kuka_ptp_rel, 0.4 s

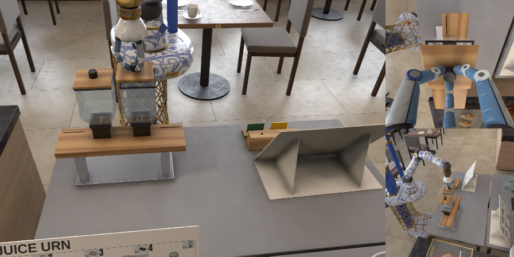R joints -5 31 -43 78 22 79 9, 524 -196 403, 0 0 -100, 68 -73 0, 19, tips 0 -18 145, 15 8 145, -16 9 145. Torso joints 588. Base. Camera 1429 -423 891, -71 34 -62, 40 91 3

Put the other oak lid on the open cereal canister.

PTP_REL {A1 -0.66, A2 0.10, A3 0.22, A4 0.99, A5 0.06, A6 -1.07, A7 0.47}
GRIP(4.9)
